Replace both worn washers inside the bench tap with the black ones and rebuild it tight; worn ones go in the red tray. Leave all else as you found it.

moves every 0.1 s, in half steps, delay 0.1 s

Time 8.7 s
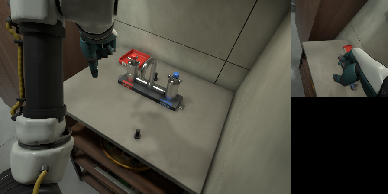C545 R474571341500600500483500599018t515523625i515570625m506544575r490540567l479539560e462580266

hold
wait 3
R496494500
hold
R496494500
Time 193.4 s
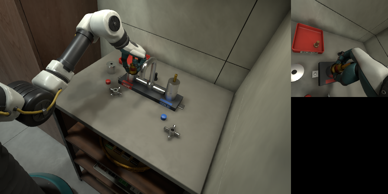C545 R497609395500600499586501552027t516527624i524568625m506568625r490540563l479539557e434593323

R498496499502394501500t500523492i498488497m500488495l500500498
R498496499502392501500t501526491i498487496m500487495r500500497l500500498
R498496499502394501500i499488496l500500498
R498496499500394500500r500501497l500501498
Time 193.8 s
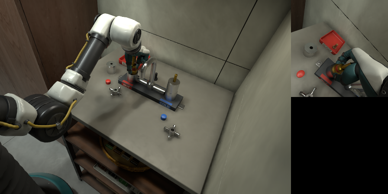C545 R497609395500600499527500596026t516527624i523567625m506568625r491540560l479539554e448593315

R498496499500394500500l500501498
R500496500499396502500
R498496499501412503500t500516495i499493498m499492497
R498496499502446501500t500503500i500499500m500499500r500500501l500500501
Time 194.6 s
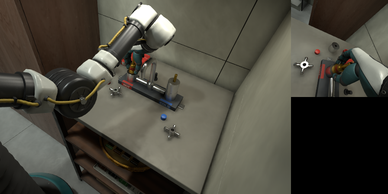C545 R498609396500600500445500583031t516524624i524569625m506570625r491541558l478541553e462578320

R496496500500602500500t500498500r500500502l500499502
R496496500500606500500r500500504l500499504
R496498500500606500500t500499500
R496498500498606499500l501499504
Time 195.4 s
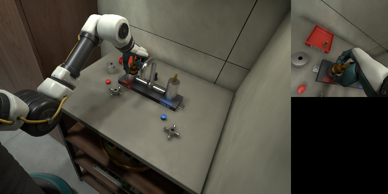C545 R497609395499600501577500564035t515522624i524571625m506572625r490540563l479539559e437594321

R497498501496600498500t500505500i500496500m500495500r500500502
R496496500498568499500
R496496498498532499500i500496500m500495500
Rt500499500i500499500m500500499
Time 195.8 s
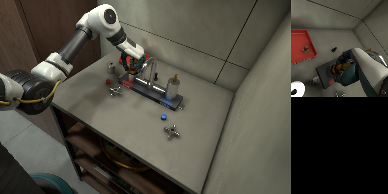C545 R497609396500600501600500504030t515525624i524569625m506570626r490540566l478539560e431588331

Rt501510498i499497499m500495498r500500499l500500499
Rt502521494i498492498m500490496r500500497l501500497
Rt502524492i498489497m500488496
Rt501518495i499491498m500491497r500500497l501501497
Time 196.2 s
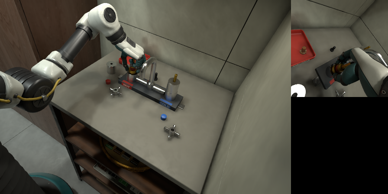C545 R497609396500600500600500501027t515527624i524568625m506568625r490540564l479539559e431587332

R498496499500478500500i499490498m500490497r500500497l501501497
R498496499500438500500
R498496499500408500500t501518495i498491498r500500497l500500498
R498496499503396499500
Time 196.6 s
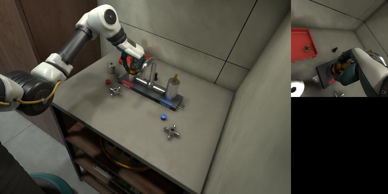C545 R497609396499600499598501520026t515527624i524567625m506568625r490540561l479540555e432590329

R498496499502394501500t501520494i498490497r500501497l500500498
R498496499500392500500t502523493i499489497m499489496l500501498
R498496499500392500500t502526491i498488496m499488495
R498496499500392500500t502527490i498487496m500487495r500501499l500501499
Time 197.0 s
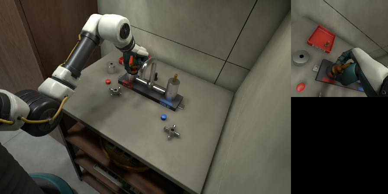C545 R497609395500600499559501581026t515527624i524567625m506568625r490541558l479540553e441594318

R498496499502394501500l500501499
R498496499502394501500m500488496r499501499
R498496499501396503500
R498496499499396502500
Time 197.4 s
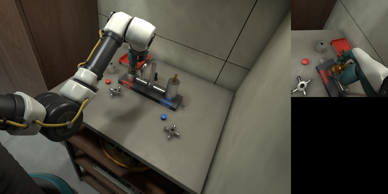C545 R497609395501600500488500599025t515527624i524567625m506567625r490542557l478541551e456588315

R497496501500414500500t501515496i499493498m500493498
R497496501502450501500t500501500i500499500m500499500
R496496498500498500500t499498500i500502500m500502500r501500500
R496496498498546499500t499497500i500504500m500505500
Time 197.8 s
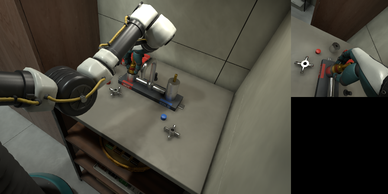C545 R498609396500600500435500576027t516526624i524567625m506567625r490542556l478541551e462575323

R496498498498580499500
R496498498500598500500m500502500
R495496498500604500500t500498500r500499502l500499501
R496496500500604500500r500498503
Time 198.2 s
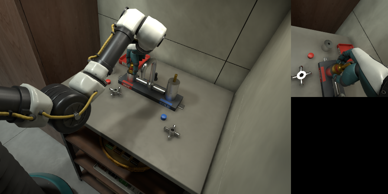C545 R498609395500600499477501597034t515523624i524571625m506572625r491542556l478541551e457586315

R496498500500606500500t500499500m501500500r499499506l501498505
R497498501501606498500l500500504
R497498501499608497500i500501500r500500503l500499503
R497496501498606499500r500500502l500500502
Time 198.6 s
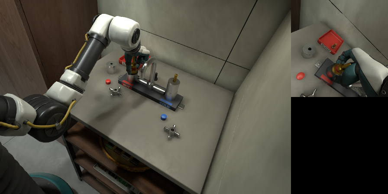C545 R497609395499600500549500587035t515522624i524571625m506572625r490541562l478540555e443594316

R496496500498606499500r500500502
R496498498498606499500r500500502l501500502
R496498500498598499500t500505500i500496500m500495500r500500502l501500503
R497496501498564499500
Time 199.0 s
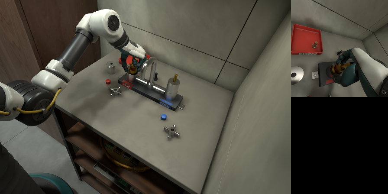C545 R497609395499600501595500530035t515522624i524572625m507572625r490541564l478540557e432591327

R497496501498528499500i500496500m500495500r500500501l500500501
Rt500499500i500496500m500501500
R496496498498492499500t501500500i500501501m500499500
R496496498498454499500t501512497i499496499m499494498r500500499l500500499
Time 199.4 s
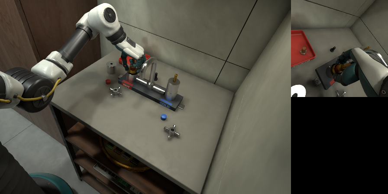C545 R497609396500600501600500501029t515524624i524568625m507569626r490540566l479539560e431587331

R496496498500416500500t502520495i498492498m499489497r500500497l501500497
R499496497500398500500t501517496m500491497
R499496497500394500500t500518495i499491498m500490496r500500497l501500497
R498496499500394500500t500519494i499491497m500490496r500500497l500500498
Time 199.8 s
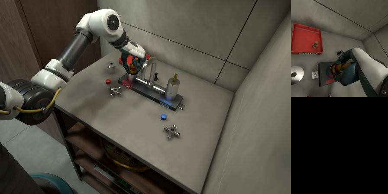C545 R497609396500600500588500547026t516527624i523568625m506568625r490540563l479539557e434593324

R498496499500392500500t500522493i499489497m500488496l500500498
R498494499502394501500t500525491i498488496m500487495r500500497l500500498
R498494499502394501500t500526491l500501498
R498496499501394503500r500501497l500501498
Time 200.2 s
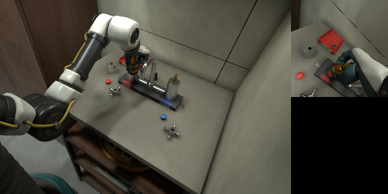C545 R497609395500600499532500595025t516527624i524567625m506567625r490540560l479540555e447593315

R498496499499396502500l500501498
R500496500500396500500
R498494499502404501500t500520494i499491498m500490497
R498494499501434503500t500507498i500497499m500497499
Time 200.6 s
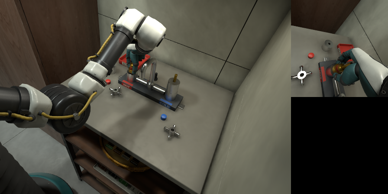C545 R497609395501600499459501591025t516527624i524567625m506567625r490541557l478541552e460582318

R497494501499476502500t500499500i500501500m500501500r500500501l500500501
R497496501500530500500t500497500i500503500m500503500
R496496498500572500500t499497500i499504500m500504500
R495498496500596500500
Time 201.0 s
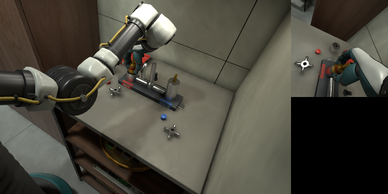C545 R498609396500600500442500581030t517524624i524569625m506569625r490541558l478541553e462577321

R495496498500604500500i500501500
R496498500500606500500t499499500i500499500r500500502l501499502
R497496501500606500500i500499500r500498503l501498503
R497498501498604499500i500500501r500498503
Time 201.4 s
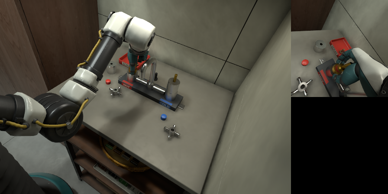C545 R497609395499600500509500600034t516523624i524571625m506572625r490541559l478540553e452591314

R496498500498606499500i500501500r500499503l500499503
R496498500498608499500
R498496499498606499500r500500502
R497496501496606498500r500500502l500500502
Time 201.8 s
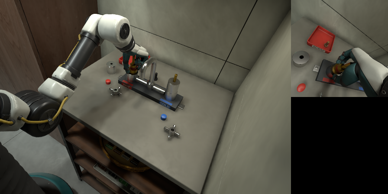C545 R497609395499600501574500567035t515522624i523572625m506572625r491539563l479539557e437594320

R497498501496604498500t500503500i500498500m500496500r499501503
R496496500498576499500t500505500i500496500m500495500
R496496498498538499500m500495500r500501501
R497498497498512499500t500504500i500496500m501499499
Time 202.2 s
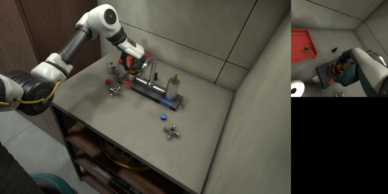C545 R497609396500600501600500506030t515524624i523570625m506570626r490540566l478539559e431588331

Rt501507498i500498499m500496498
Rt502518495i499493498m500491496r500500497l501501498
Rt503527491i498488497m499486495
R498496499i498487497r500500497l501501497
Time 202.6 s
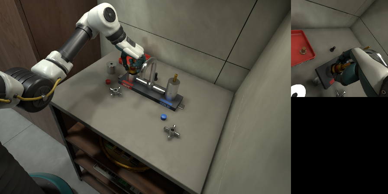C545 R497609396500600500600500501027t515527624i524569625m506568625r490540565l479539559e431587332

Rt502526491m500486495r500500497
Rr500500497l500500498
R500496500r500500497l500500498
hold
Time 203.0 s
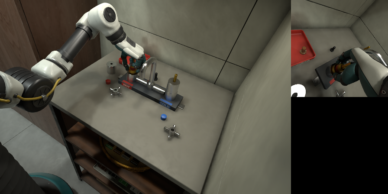C545 R497609396500600500600500501025t516527624i524568625m506567625r490540561l479540555e431587332

Rr500501497l500501498
hold
hold
R498496499500458500500r499501498l500501498
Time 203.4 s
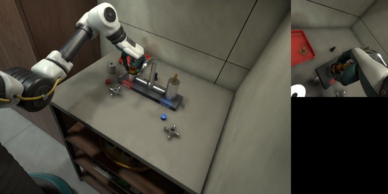C545 R497609396500600500600500501025t515527624i524567625m506567625r490541558l479541553e431587332

R498496499500416500500
R499494497501396498500
R499496497503392499500t502527490r500502499
R500496500502392501500
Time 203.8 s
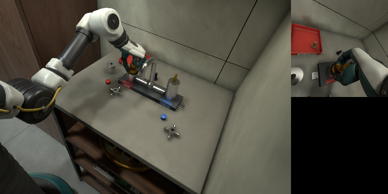C545 R497609395500600499589501545025t516527624i524567625m506567625r490542556l478542551e434592325

R500496500500392500500
R498496499500392500500m499488496
R498496499502392501500
R498496499502392501500
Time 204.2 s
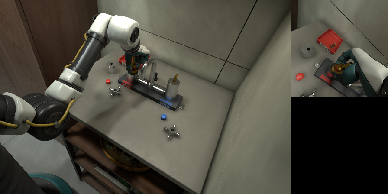C545 R498609395500600499535501594025t517527624i524568625m506567625r490543556l478542551e447593316

R498496499502394501500
R499496502502394501500
R497496501502400501500t499521493i499489497m501490497
R498494499502430501500t499508498i500496499m500496499
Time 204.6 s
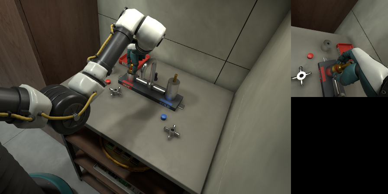C545 R498609395500600499462501592025t518527624i524568625m505566625r490543556l478542551e460582318

Rt500499500i500501500m500501500
R496496498500522500500t500497500i499503500m499503500
R496496498500564500500t499496500i499504500m500504500
R496498498500590500500t499498500
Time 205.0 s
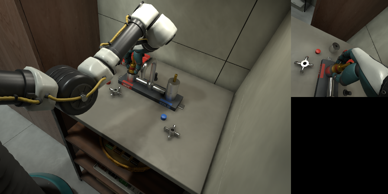C545 R498608396500600500440500580030t518525624i524570625m505568625r490543556l478542551e462576321

R495496498500600500500t500498500i500501500
R494496499500606500500t499499500i500499500r500499502l500499501
R495496502500606500500t498499500m501501500r500498506l501498505
R497498503498606499500r500498504l500499504
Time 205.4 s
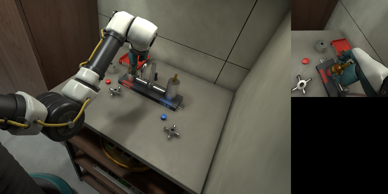C545 R498608395500600500504500600035t517522624i523572625m505571625r490543556l478541551e453590314

R497498501498608499500r500498506l500499503
R496498498498606499500r500499505l501498503
R496498498498606499500i500501500l501499503
R497496501498606499500r500500502
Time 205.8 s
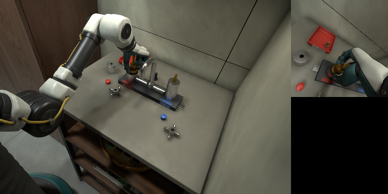C545 R498608395499600500572500570035t516522624i523571625m506572625r490540563l478539556e438594320

R497496501498606499500t499501500i501500500m500498500r500500501l500501502
R497496501498582499500t499505500i500496500m500495500r500500501
R496496500496544498500m500495500
R496496498498516499500t500501500i500495500m500495500
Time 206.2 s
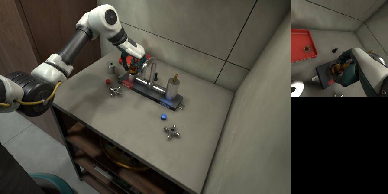C545 R498608396499600501600500508033t515523624i524571625m506570625r490540566l479539559e432588330

Rt501498500i500495500m500499500
R498498499500474500500t502507498i500497499m500496498r500500499
R496498498500432500500t502520495i499494498m500492496r500500497l500500498
R496496498500404500500t502521494i499492497m500490496l501500497
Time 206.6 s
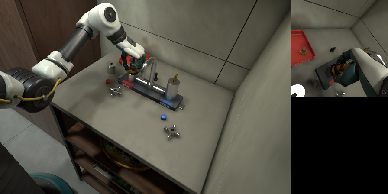C545 R498608396500600500600500507029t515523624i524567625m506567626r490540566l479539559e431588331

R498494499500396500500t501519495r500500497
R498494499500394500500t500520494i498490497m499489496r500500497l501501498
R498494499501394498500t500523493i498489497m499488496r500500497l500500498
R498494499502394501500t501526491i498487496m500487495r500500497l500500498
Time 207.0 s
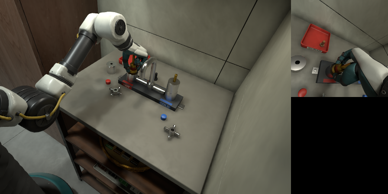C545 R497609395500600499572501570026t516526624i524567625m506567625r490540562l479540556e438594321

R498494499502394501500t500526491r500500497l500500498
R498494499502394501500l500501498
R498496499500394500500r500501498l500501498
R498496499499394502500
